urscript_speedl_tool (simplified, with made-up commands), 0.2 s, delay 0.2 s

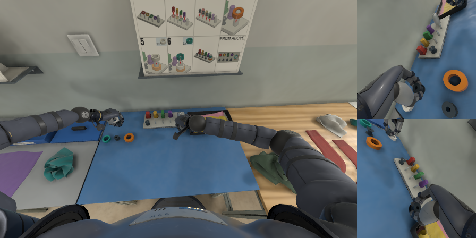R 16 591 386, 5 99 10, -59 -5 81, 10, tips 14 32 125, 24 55 126, 6 59 125, -10 43 57, -22 41 51. L -368 596 432, -4 99 9, -62 5 -79, 10, tips 15 -32 124, 23 -60 125, 6 -55 125, -10 -42 57, -22 -41 52. Base. Head 0 52. Camera 659, 0 79 62, 100 0 0

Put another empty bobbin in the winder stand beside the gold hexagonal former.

right: speedl(in_tool([0.014, 0.089, -0.011, -0.05, -0.01, -0.12]), a=5)
right: rq_move(255)
right: set_thumb([0.000, 0.000, 0.000])
right: set_index([0.000, 0.000, 0.000])
right: set_middle([0.000, 0.000, 0.000])
right: set_ring([0.000, 0.000, 0.000])
right: set_little([0.000, 0.000, 0.000])
left: speedl(in_tool([0.046, -0.057, -0.019, 0.04, 0.00, -0.02]), a=5)
left: rq_move(255)
left: set_thumb([0.000, 0.000, 0.000])
left: set_index([0.000, 0.000, 0.000])
left: set_middle([0.000, 0.000, 0.000])
left: set_ring([0.000, 0.000, 0.000])
left: set_little([0.000, 0.000, 0.000])
set_base([0.000, 0.000, 0.00])
set_head([0.00, 0.00])
